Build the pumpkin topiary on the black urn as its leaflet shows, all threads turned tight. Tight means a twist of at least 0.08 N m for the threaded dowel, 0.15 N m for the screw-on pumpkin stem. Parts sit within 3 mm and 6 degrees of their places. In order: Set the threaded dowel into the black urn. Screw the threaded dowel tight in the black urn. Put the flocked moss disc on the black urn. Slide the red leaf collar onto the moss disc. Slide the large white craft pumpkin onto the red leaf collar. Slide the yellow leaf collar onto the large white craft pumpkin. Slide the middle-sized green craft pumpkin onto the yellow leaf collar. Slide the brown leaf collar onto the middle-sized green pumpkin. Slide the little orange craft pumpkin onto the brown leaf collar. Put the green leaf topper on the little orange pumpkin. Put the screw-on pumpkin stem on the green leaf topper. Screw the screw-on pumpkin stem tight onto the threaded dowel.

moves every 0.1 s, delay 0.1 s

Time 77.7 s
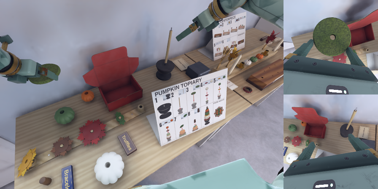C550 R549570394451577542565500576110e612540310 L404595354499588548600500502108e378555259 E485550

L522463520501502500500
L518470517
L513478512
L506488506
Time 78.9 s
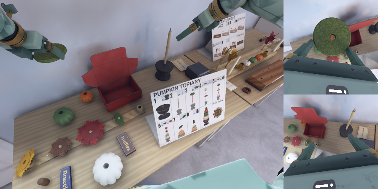C550 R549569394451577542565500576110e612540310 L414579364500587549600500500108e385547272 E485550

B509466500
B511459500
B512453500
B514447500
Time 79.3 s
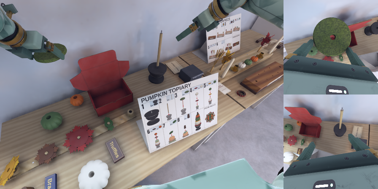C550 R549569394451577542565500576110e611540309 L414579364500587549600500500108e383547271 E485550

B515443500
B516438500
B517436500
B517434500
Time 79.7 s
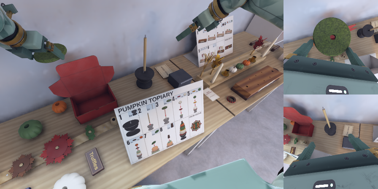C550 R549569394451577542565500576110e609540309 L413579364500587549600500500108e382547270 E485550

B517434499
B517434499
B517435500
B517436500
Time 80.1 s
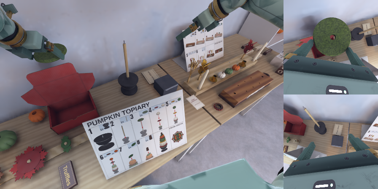C550 R549569394451577542565500576110e609540308 L413579364499587549600500500108e382547270 E485550

B516441500
B515444500
B513449500
B512454500
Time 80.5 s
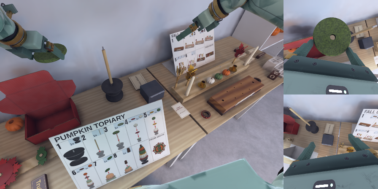C550 R549570394451577541565500576110e610540309 L413579364499587549600500500108e383547270 E485550

B510461500
B508468500
B506476500
B505483500
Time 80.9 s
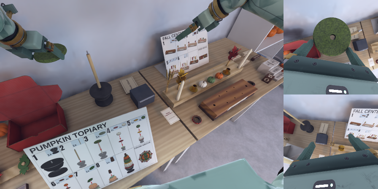C550 R548570394451577541565500576110e611540309 L413579364499587549600501500108e384547271 E485550

B503491500
hold
hold
hold
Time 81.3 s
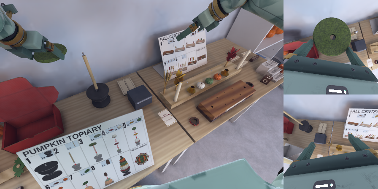C550 R549569394451577541565500576110e613540310 L413579364499587549600500500108e385547272 E485550

hold
hold
hold
hold
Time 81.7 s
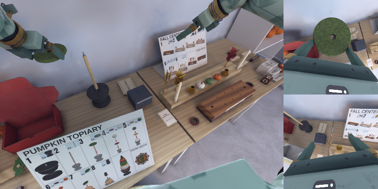C550 R548570394451577541565500576110e612540310 L413579364499587549600500500108e385547272 E485550

L498500500
L498501501
L499501500501500499500
hold
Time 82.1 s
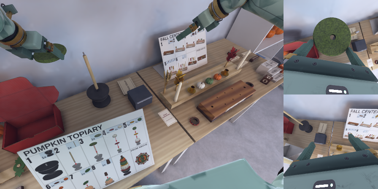C550 R549569394451577542565500576110e612540310 L413579364500587549600500500108e385547272 E485550

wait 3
L500499500
hold
L506500502
L515500507
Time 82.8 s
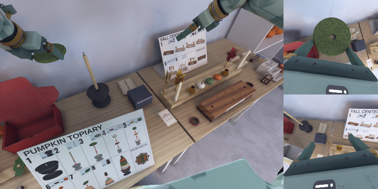C550 R549569394451577541565500576110e612540310 L413579364500587550600499500108e385548271 E485550

L525501513500501501500
L534501518
L539502520
L540502520500500500500
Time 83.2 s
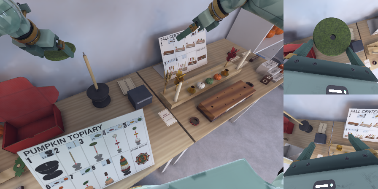C550 R549569394451577542565500576110e613540310 L423580369500587549600500499108e392548278 E485550

L534502517
L525503512
L515506507
L506510503
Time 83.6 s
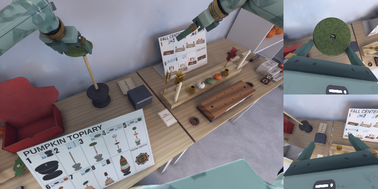C550 R548570394451577542565500576110e612540310 L437581377500587549600500499108e403547287 E485550

L501513500
L500513499
L500510499
L500505499
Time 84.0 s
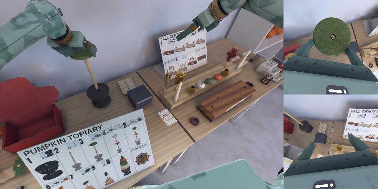C550 R549569394451577542565500576110e613540310 L439586378500587549600500499108e405550287 E485550

L500502500
hold
hold
L500499499
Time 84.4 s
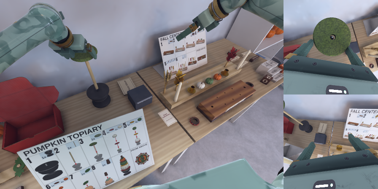C550 R549570394451577541565500576110e612540310 L439588378500587549600500499108e405551287 E485550

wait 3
L499500499
L499502499
L499504499
L500505499
L500505499
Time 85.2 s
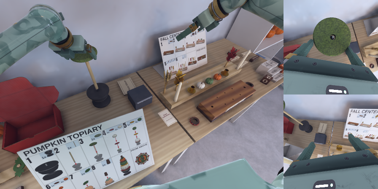C550 R549569394451577541565500576110e612540310 L439589378500587549600500499108e404552287 E485550

L500504499
hold
hold
hold
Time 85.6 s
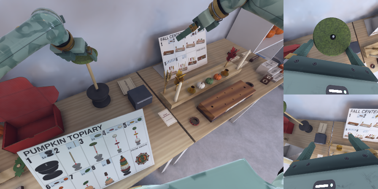C550 R549569394451577541565500576110e612540310 L439591377500587549600500499108e404552287 E485550

L500499500
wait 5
L500499499
hold
L500499499
hold
hold
L500503500
L500509500
L500517499
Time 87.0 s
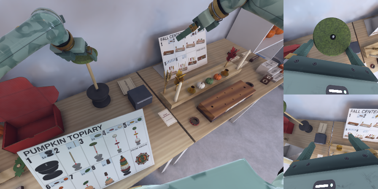C550 R549569394451577542565500576110e612540310 L439591377500587549600500499108e404553287 E485550

L500524499
L500530500
L500534500
L500536499
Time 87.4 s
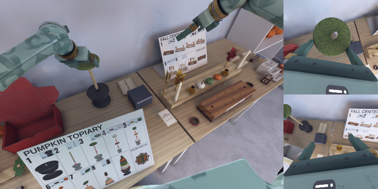C550 R549569394451577541565500576110e612540310 L439601378500587549600500499108e405558286 E485550

L501536499
L500535500
L500534500
L500535499
